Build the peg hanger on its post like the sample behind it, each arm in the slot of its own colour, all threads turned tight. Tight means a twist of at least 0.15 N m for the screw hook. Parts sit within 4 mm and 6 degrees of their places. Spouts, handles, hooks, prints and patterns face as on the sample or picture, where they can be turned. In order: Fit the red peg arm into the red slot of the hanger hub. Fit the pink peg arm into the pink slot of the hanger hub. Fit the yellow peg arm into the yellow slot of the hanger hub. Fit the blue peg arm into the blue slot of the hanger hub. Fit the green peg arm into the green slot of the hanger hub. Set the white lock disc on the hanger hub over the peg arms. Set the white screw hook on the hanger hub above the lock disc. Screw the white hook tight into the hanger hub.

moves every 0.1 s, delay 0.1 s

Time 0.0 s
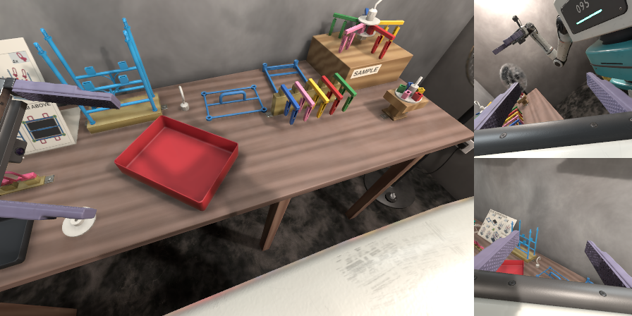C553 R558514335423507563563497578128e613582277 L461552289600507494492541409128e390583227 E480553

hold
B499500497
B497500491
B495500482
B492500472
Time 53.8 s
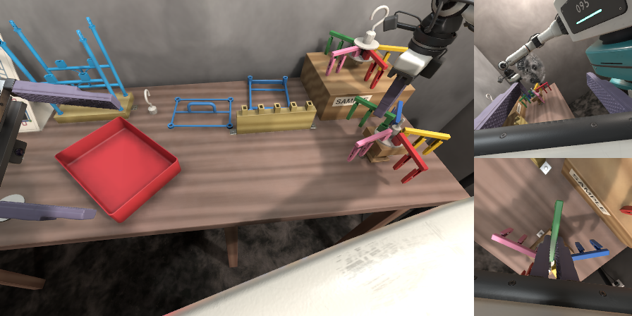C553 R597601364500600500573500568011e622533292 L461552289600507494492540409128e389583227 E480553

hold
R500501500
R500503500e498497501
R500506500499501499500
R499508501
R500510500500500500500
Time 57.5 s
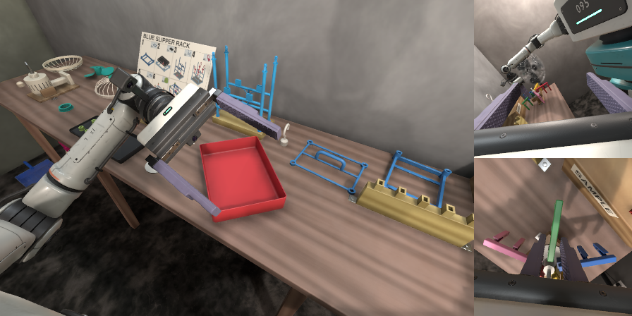C544 R659611275500600500600500508028e635536204 L505556300575507434438540433128e411586294 E518544

R502476502513506498500 L477522526496487506460
R503478502514507498500 L474526531496484508500
R503481502515508498500 L472527533496483509460
R504484503515508498500 L472527533496484508460
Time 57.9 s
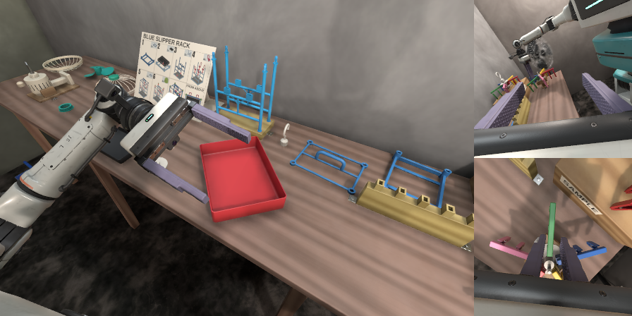C544 R660602276503599517600497499028e634537193 L496564311585511449448531420100e400584287 E518544

R504485503515507497500 L472527533496484508464
R504485503515507497500 L472527533496484509500
R504485502515508498500 L471527533495483509500
R504485502515508498500 L470527533495483508500
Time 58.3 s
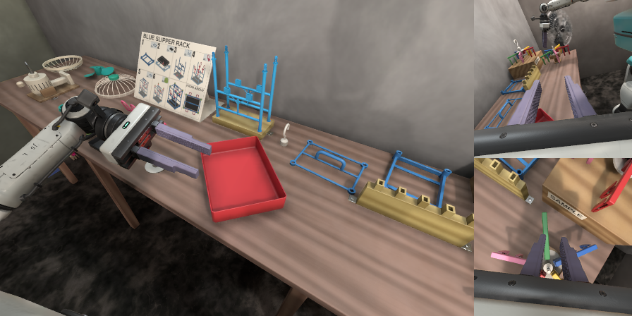C544 R661595277511592538599494486028e631538180 L483576325593520471467520408046e389580279 E518544

R504485502515508498500e488508475 L470527534496484508500
R505485502515508498500e488510477 L470527534496484509500
R505486502515507497500 L470526533496483509500
R504488501515507497500 L470526533495483509500
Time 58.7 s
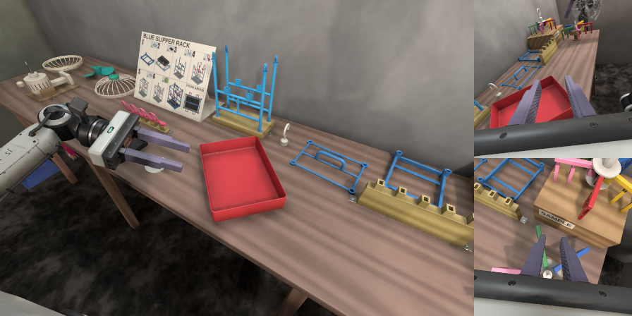C544 R663588278519581556596496473028e626541169 L470588340595530493489510401046e383576274 E518544

R504493500514507498500 L469527533495483508500
R504496501513507498500 L469527533496483508500
R502499501508504499500 L469528533496483509500
L468529533496483509500
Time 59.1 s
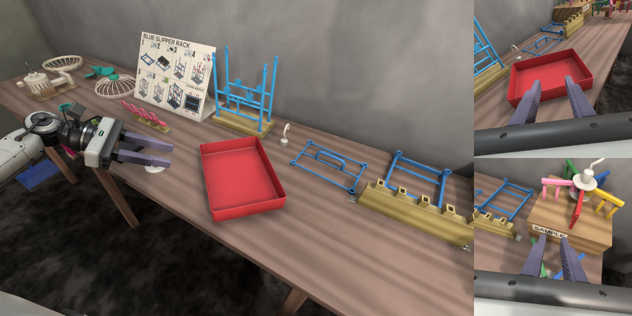C544 R665585278529566569593499462028e620544161 L456600354590542514514503401046e380573272 E518544

L468531533495483509500
L467533532495484509500
L467533532496484508500
L469533531496484508500
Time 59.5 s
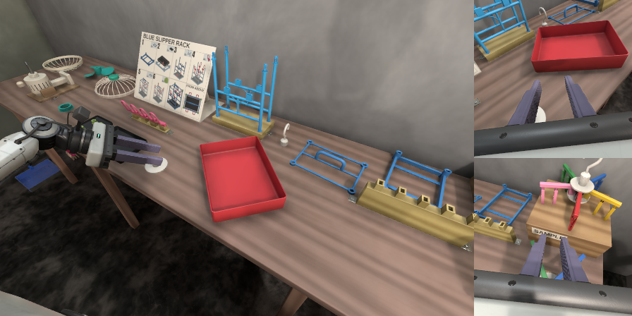C544 R665585279529564571592500461028e620544160 L440615370576556533540499409046e380572274 E518544

L474528525497486507500
L481520518498490505500
L490511509499495503500
hold
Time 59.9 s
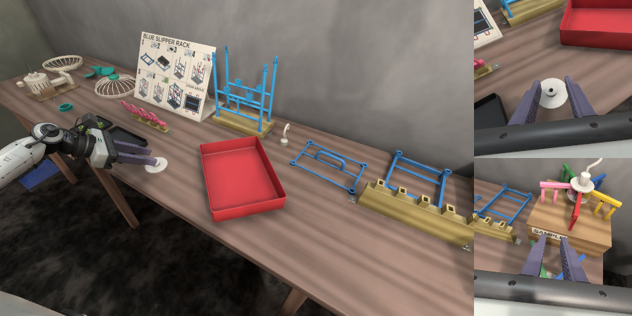C544 R665585279529564571592500461028e620544160 L430626380564564543556500417046e382573277 E518544

L500500500500499501500
hold
hold
L503507501
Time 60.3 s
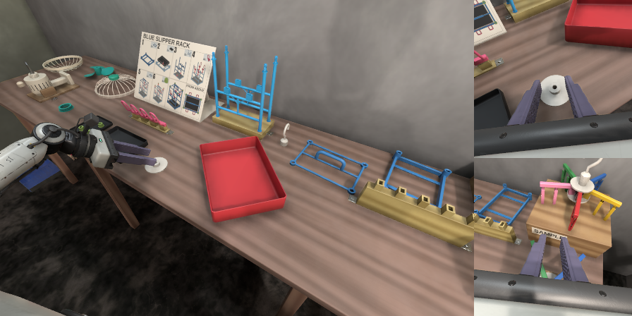C544 R665585279529564571592500461028e620544160 L430626380563564544557500418046e382572277 E518544

L506514503
L507516504
L505513503
L503508501
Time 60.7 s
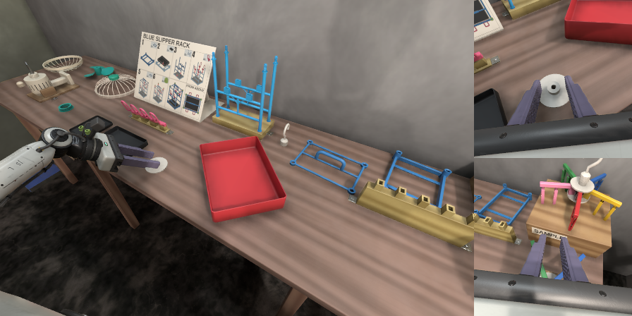C544 R665585279529564571592500461028e620544160 L431631381563564543557500418046e385575278 E518544

hold
hold
L500500500500500500460
L500500500500500500460
L500500500500500500460
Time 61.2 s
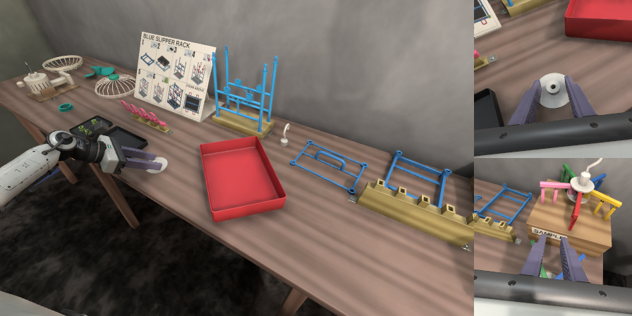C544 R665585279529564571592500461028e620544160 L432633382563564544557500418046e386576278 E518544

L500500500500500500464
hold
hold
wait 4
L500489500
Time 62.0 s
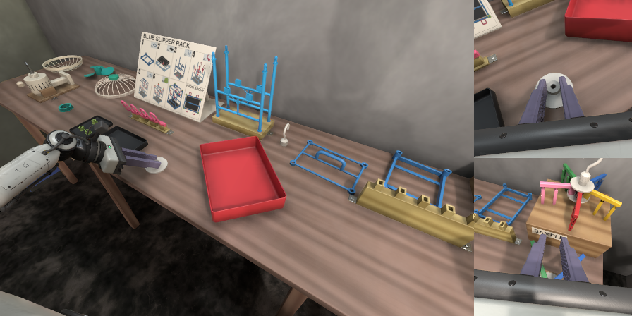C544 R665585279529564571592500461028e620544160 L432633382563564544557500418025e386576278 E518544

L503478500
L516476498500501500500
L533479496
L544479495500502500500
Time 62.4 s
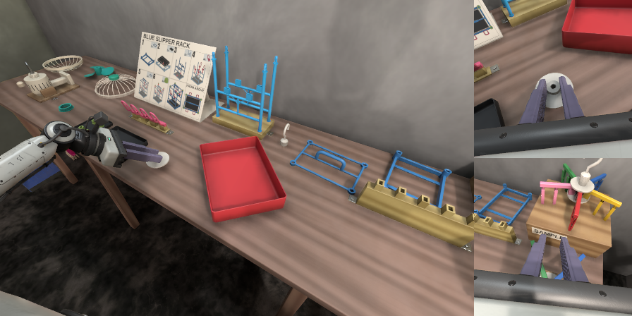C544 R665585279529564571592500461028e620544160 L440624381563565543556500417025e383573278 E518544

L549478494500502499500
L550478494500502499500
L551480493
L552481493500502500500
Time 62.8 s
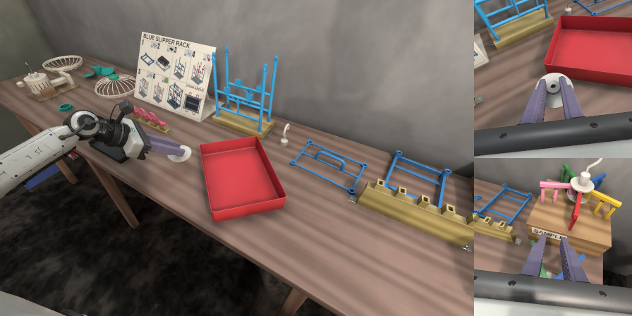C544 R665585279529564571592500461028e620544160 L461615378564564541554500416025e386572283 E518544

L552483494500502500500
L552484494500502499500
L553485493500502499500e525512517
L553486493500502500500
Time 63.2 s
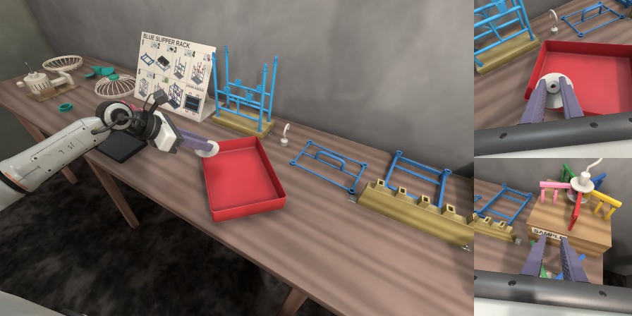C544 R665585279529565570592500461028e620544160 L482608376566564540552500415025e392574288 E518544

L552486494500502500500
L552486493500502500500
L553487493500502500500
L553486493500502500500
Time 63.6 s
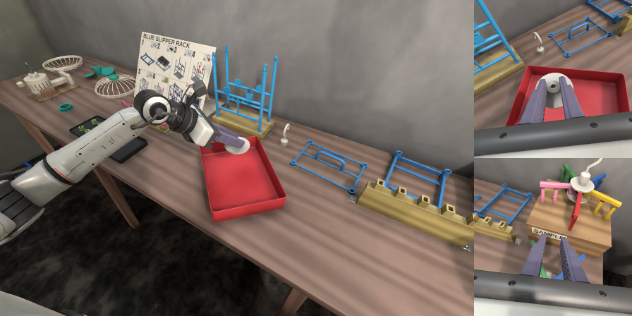C544 R665585279529565570592500461028e620544160 L505602373566565538549500413025e405578297 E518544

L552486494500502499500
L552487494501502499500
L553487493501502500500
L553488493
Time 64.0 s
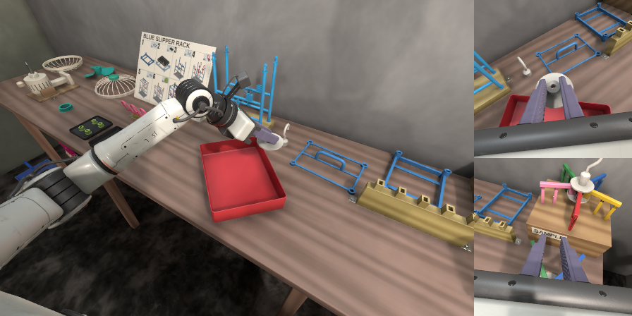C544 R665585279530565570592500461028e620544160 L528596370568564536546500411025e422578305 E518544

L553490493500502500500
L553491493
L551491493500502500500
L542493494
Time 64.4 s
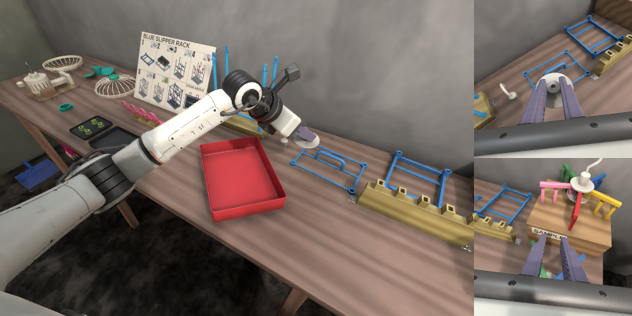C544 R665585278530565570592500461028e620544160 L552592368568565534544500410025e442575310 E518544

L531495496
L516498498
hold
L500500500500501499500
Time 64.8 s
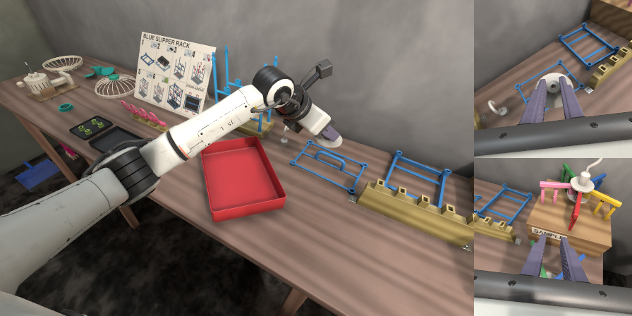C544 R665585279529564571592500461028e620544160 L563590366569565533543500410025e454571311 E518544

hold
L499500500500500500500
hold
hold
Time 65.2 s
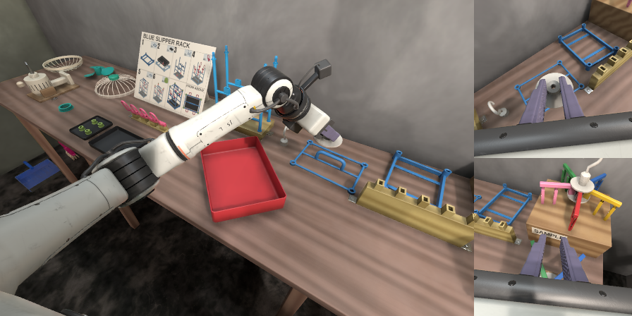C544 R665585279529564571592500461028e620544160 L563590366569564533543500410025e453571311 E518544

hold
B500500495
B501500485
B501500474
R501500499 L502500500 B501500464
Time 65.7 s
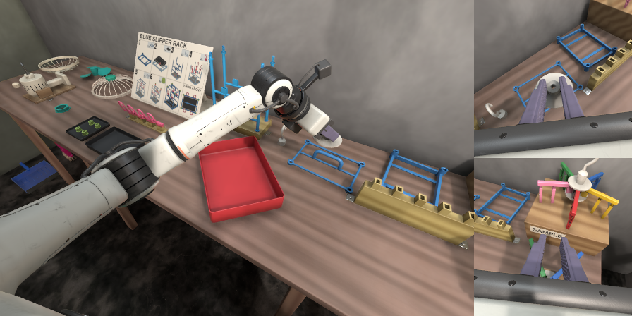C544 R665584278529564571592500461028e620544160 L563590366569564533543500410025e454572311 E518544

B502500455
R501500498 L501499499 B502500447
B502500440
L501500499 B503500433
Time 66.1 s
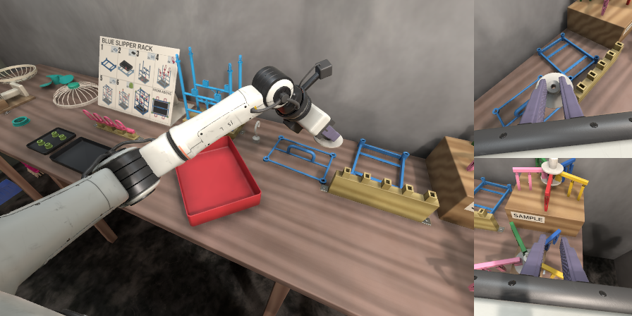C544 R665585278529565570592500461028e618544157 L563590366569564533543500410024e456571312 E518544

B503500428
B503500424
R500500499 B503499422
B503499422
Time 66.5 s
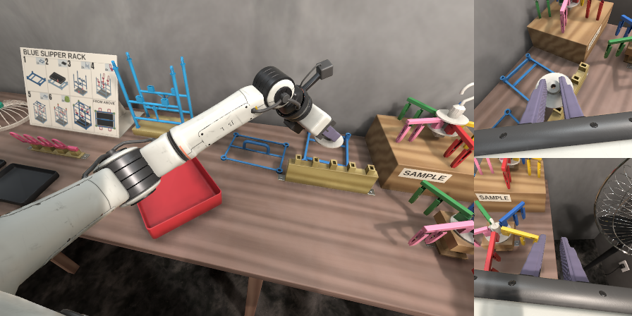C544 R666584278529564571592500461028e618544156 L564590366569564533543500410024e457571313 E518544

B503500423
B503500424
B503500428
B502500433
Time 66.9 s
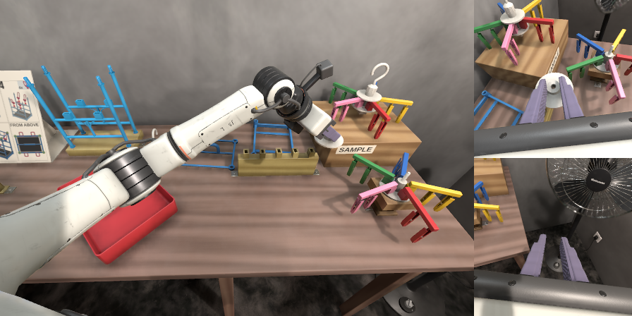C544 R666584278529564571592500462028e618544157 L564590366569564533543500410024e457571312 E518544

R500500501 B502500439
B502500446
B502500455
R500500501 L499500500 B502500464
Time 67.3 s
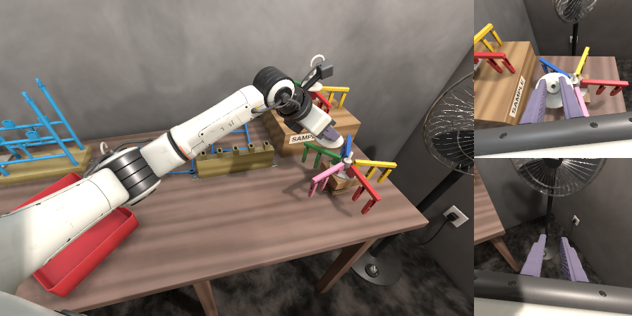C544 R665584278529564571592500462028e619544158 L564590366569564533543500410024e456571312 E518544

R499500501 B501500474
L499500501 B500500484
R499500501 L498500501
hold
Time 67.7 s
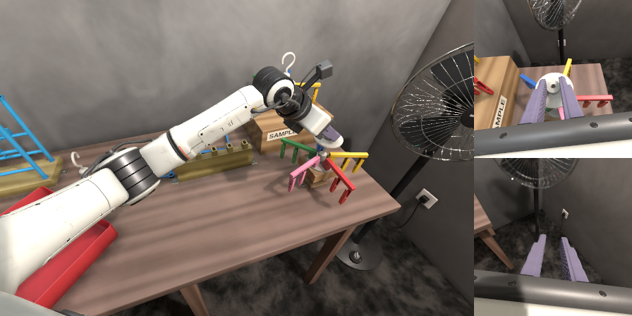C544 R665584278529564571592500461028e620544160 L563590366569564533543500410024e454571311 E518544

hold
hold
hold
L501507500500500501500
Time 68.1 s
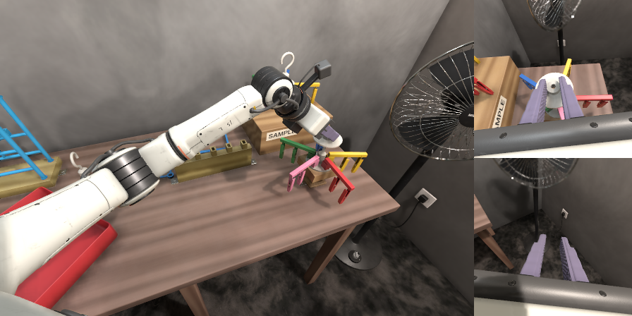C544 R665584278529564571592500461028e620544160 L563590366569564533543500410024e453571311 E518544

L501513500
L501511500
L500506500
L500506500
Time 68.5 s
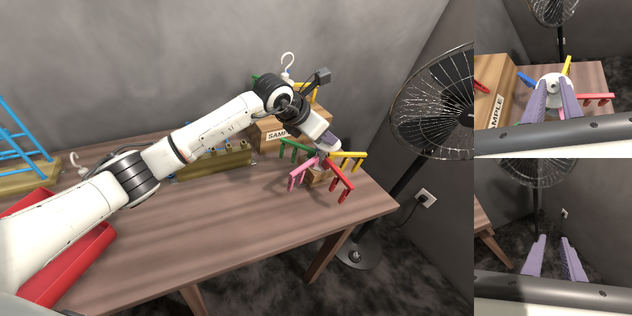C544 R665585278529564571592500461028e620544160 L563594366569565533543500410024e454573311 E518544

L500509500
L500513500
L499515500
L500515500
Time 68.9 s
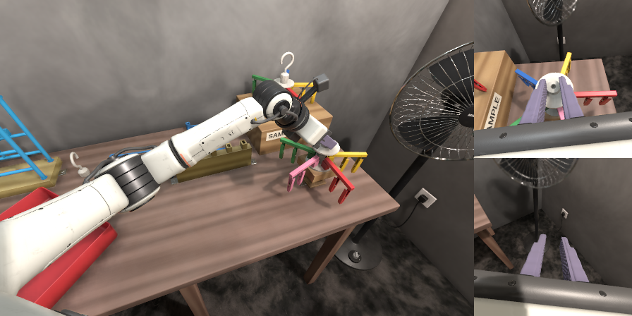C544 R665584278529564571592500461028e620544160 L563598366569565533543500410024e454574310 E518544

L500514500
L500509500
hold
L500501500499500501500
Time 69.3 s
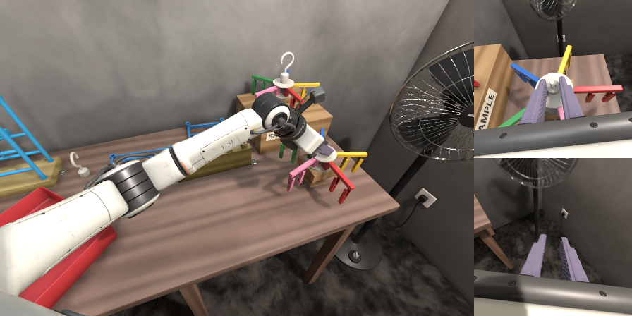C544 R665584278529564571592500461028e620544160 L563603366569565533543500410024e453577309 E518544

hold
L500501500
L500501500500500500522
hold
hold
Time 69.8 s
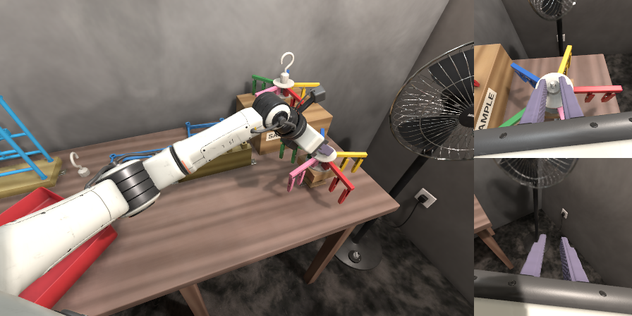C544 R665584278529564571592500461028e620544160 L563603366568565532543500410024e453576309 E518544

hold
hold
hold
L500486500
